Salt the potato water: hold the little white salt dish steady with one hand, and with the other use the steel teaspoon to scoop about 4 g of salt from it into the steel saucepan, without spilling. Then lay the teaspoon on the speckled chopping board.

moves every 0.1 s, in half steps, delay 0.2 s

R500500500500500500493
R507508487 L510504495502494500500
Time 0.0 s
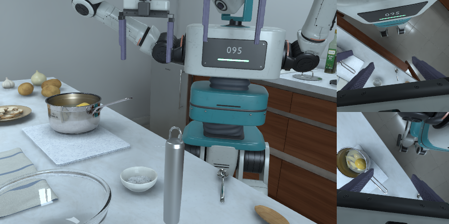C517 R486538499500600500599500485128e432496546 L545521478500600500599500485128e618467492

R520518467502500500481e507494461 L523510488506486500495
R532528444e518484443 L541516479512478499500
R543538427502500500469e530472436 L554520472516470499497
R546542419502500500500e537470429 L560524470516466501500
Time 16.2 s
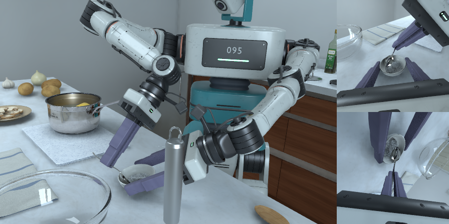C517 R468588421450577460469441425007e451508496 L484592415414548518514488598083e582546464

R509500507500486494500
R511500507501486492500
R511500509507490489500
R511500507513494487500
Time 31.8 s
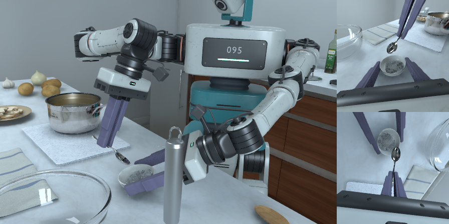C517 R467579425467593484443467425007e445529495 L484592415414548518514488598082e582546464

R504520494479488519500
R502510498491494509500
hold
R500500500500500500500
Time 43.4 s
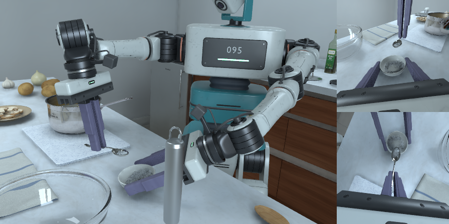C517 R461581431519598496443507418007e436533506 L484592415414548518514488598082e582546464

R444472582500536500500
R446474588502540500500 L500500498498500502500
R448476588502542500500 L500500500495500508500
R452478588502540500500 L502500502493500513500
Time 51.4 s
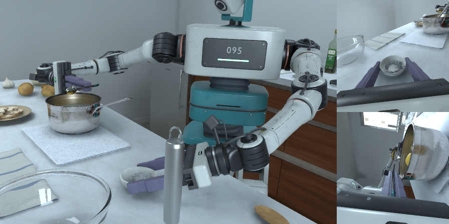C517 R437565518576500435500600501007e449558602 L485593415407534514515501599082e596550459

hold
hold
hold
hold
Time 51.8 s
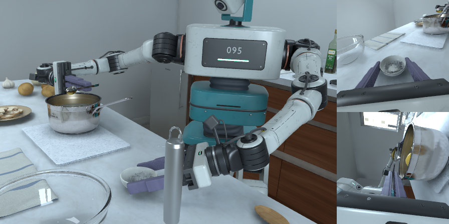C517 R437565518576500435500600501007e449558602 L485593415407534514515501599082e596550459

hold
hold
hold
hold
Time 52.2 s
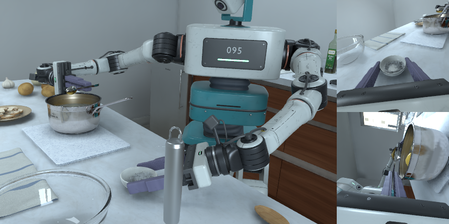C517 R437565518576500435500600501007e449558602 L485593415407534514515501599082e596550459

hold
hold
hold
hold
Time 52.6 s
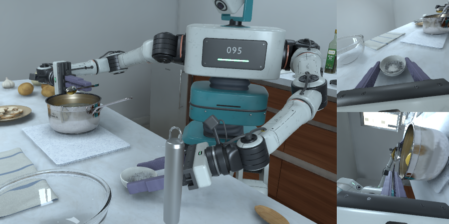C517 R437565518576500435500600501007e449558602 L485593415407534514515501599082e596550459

hold
hold
hold
hold
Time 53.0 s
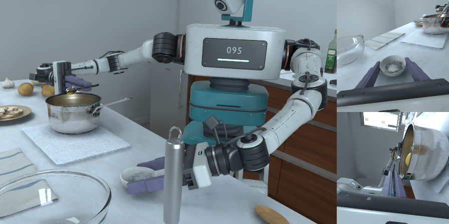C517 R437565518576500435500600501007e449558602 L485593415407534514515501599082e596550459

hold
hold
hold
hold
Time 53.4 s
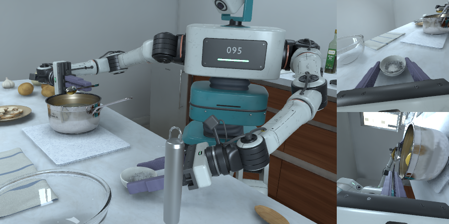C517 R437565518576500435500600501007e449558602 L485593415407534514515501599082e596550459

hold
hold
hold
hold
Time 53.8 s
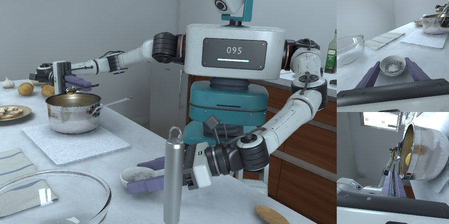C517 R437565518576500435500600501007e449558602 L485593415407534514515501599082e596550459

hold
hold
hold
hold
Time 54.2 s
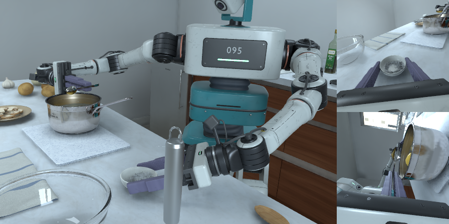C517 R437565518576500435500600501007e449558602 L485593415407534514515501599082e596550459

hold
hold
hold
hold
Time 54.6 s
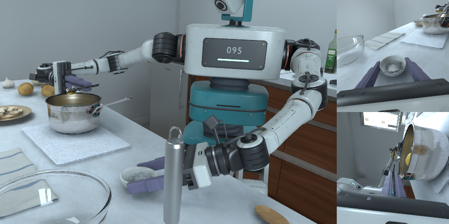C517 R437565518576500435500600501007e449558602 L485593415407534514515501599082e596550459

hold
R500496498507498512500
R500490494516496525500
R499484490523494537500
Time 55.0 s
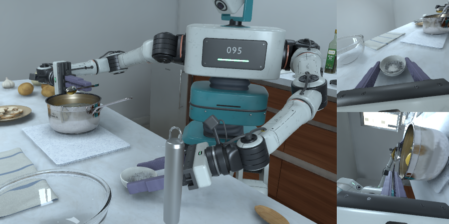C517 R437565518576500435500600501007e449558602 L485593415407534514515501599082e596550459

R499482488527492544500
R497482484527490548500
R497484480525488548500e470460476
R496488468523484549500
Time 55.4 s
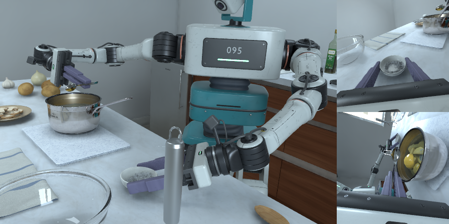C517 R437562516575530441474595516007e445549602 L485593415407534514515501599082e596550459

R495490454521478547500
R494496440517472545500
R493500428513468545500
R492502418511466543500
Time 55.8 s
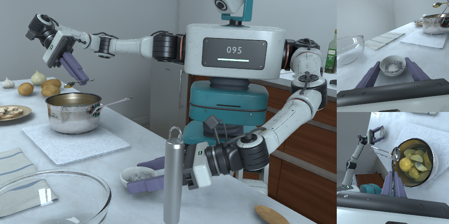C517 R436559509563566459440575527007e436539594 L485593415407534514515501599082e596550459

R490502412507464544500
R490504408503462544500
R490506407501462542500
R487512405499462542500
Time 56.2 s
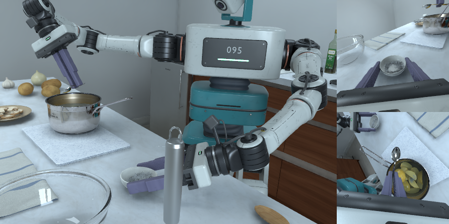C517 R434560492545587480413548513007e425533570 L485593415407534514515501599082e596550459

R488522407495460542500
R485544421491462537500
R482566441490468529500
R484582467493476521500
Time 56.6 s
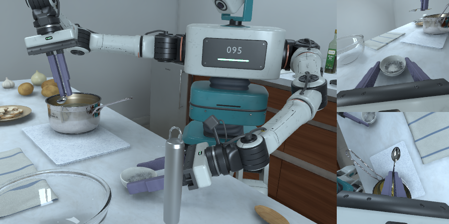C517 R431562472520597490403518485007e423531545 L485593415407534514515501599082e596550459

R489588487495482512500
R492582501496490506500
R496572506
R498560506
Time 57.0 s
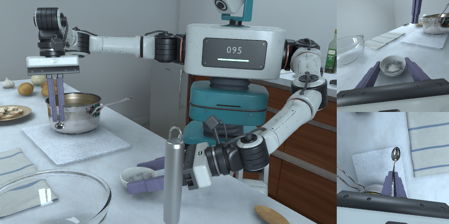C517 R428579463506599488406501465007e423533543 L485593415407534514515501599082e596550459

R498550506
R498534504
R500518502
R502506500
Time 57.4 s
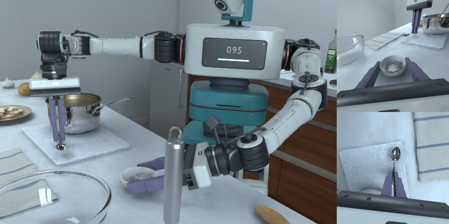C517 R427593464505599487407500464007e423535547 L485593415407534514515501599082e596550459

hold
R500500500
hold
R500500500
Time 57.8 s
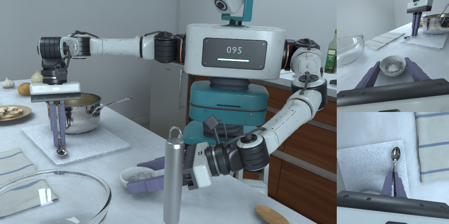C517 R427595464505599487407500464007e423535548 L485593415407534514515501599082e596550459

hold
hold
hold
hold
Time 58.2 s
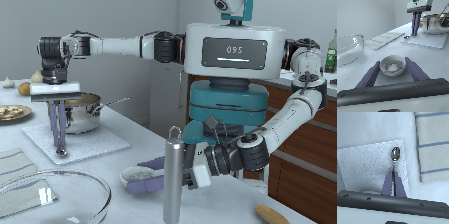C517 R427595464505599487407500464007e423535548 L485593415407534514515501599082e596550459

hold
hold
hold
hold
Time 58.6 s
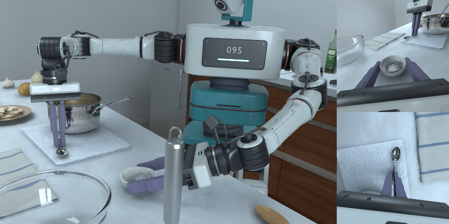C517 R427595464505599487407500464007e423535548 L485593415407534514515501599082e596550459

hold
hold
hold
hold
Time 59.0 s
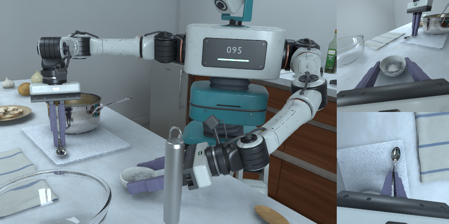C517 R427595464505599487407500464007e423535548 L485593415407534514515501599082e596550459

hold
hold
hold
hold
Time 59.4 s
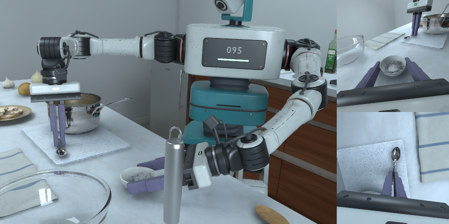C517 R427595464505599487407500464007e423535548 L485593415407534514515501599082e596550459

hold
hold
hold
hold
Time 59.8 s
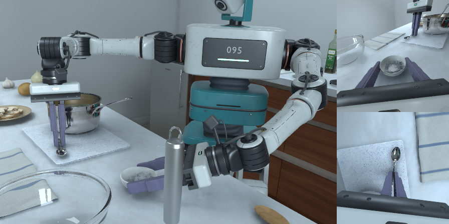C517 R427595464505599487407500464007e423535548 L485593415407534514515501599082e596550459

hold
hold
hold
hold
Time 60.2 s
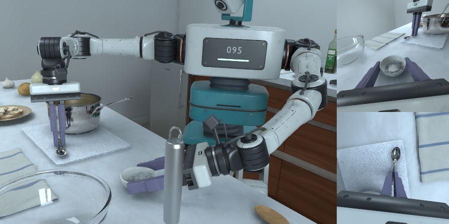C517 R427595464505599487407500464007e423535548 L485593415407534514515501599082e596550459

hold
R500500500500500500519 L500500500500500500530
hold
hold
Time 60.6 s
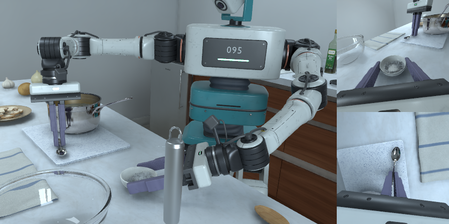C517 R427595464505599487407500464007e423535548 L485593415407534514515501599082e596550459

hold
hold
hold
hold
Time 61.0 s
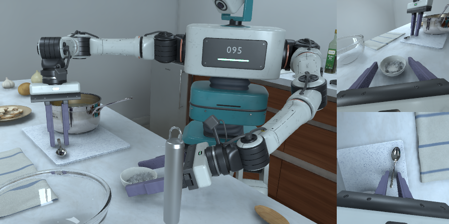C517 R427595464505599487407500464026e423535548 L485593415407534514515501599113e596550459

hold
hold
hold
R500494500 L506498500
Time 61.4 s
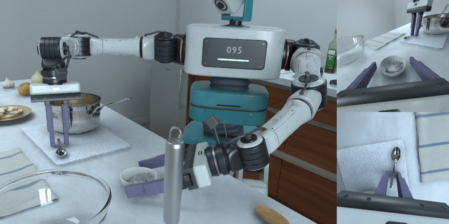C517 R427595464505599487407500464026e423535548 L485593415407534514515501599112e596550459

R500474498 L528490496
R500452496 L552478492
R500430494 L571462489502500500500
R499418492 L579448488
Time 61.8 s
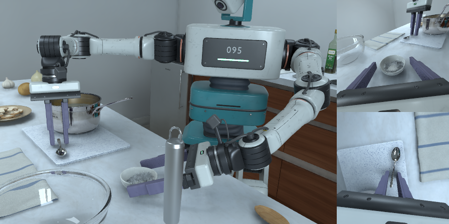C517 R427593464505599487407500464026e423535547 L487592415407534514515501599112e600549458

R499414492 L573436489
R500418494 L562432492
R498432496 L546442495
R498452496e505476482 L532460496e530468500
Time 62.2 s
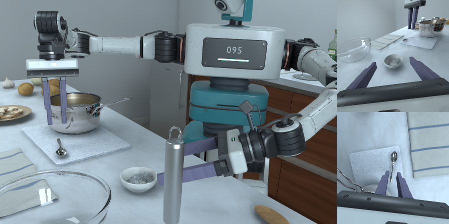C517 R427579463505599487407500464026e423533543 L501583412407534514515500599112e618541454

R500476496 L514482499
hold
hold
L500500500
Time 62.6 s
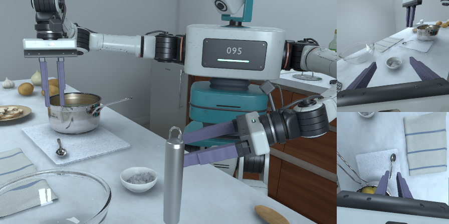C517 R427565462505599487407500464026e424529539 L510572411407534514515500599112e625534454

hold
hold
hold
hold
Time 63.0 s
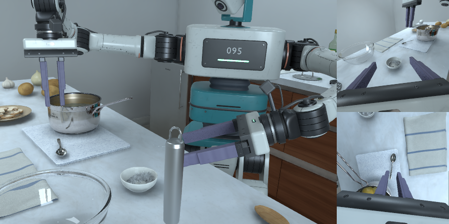C517 R427565462505599487407500464026e424529539 L510572411407534515515500599112e625534454

hold
hold
hold
hold
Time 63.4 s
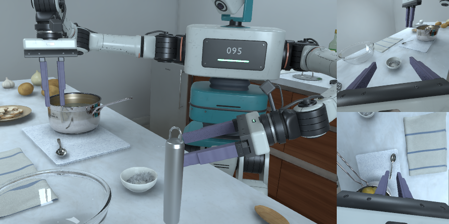C517 R427565462505599487407500464026e424529539 L510572411407534515515500599112e625535454

hold
hold
hold
hold
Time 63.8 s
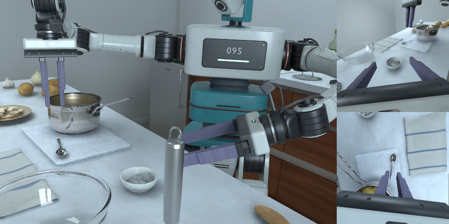C517 R427565462505599487407500464026e424529539 L510572411407534515515500599112e625535454

hold
hold
hold
hold
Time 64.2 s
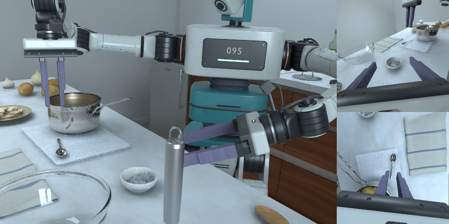C517 R427565462505599487407500464026e424529539 L510572411407534515515500599112e625535454

hold
hold
hold
hold
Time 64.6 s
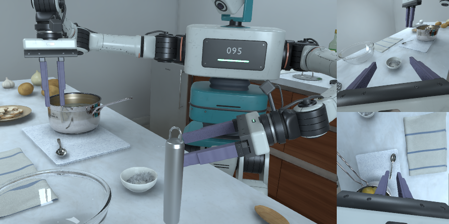C517 R427565462505599487407500464026e424529539 L510572411407534515515500599112e625535454

hold
hold
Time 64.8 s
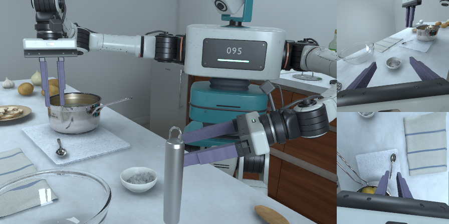C517 R427565462505599487407500464026e424529539 L510572411407534515515500599112e625535454

hold
hold
hold
hold
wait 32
done
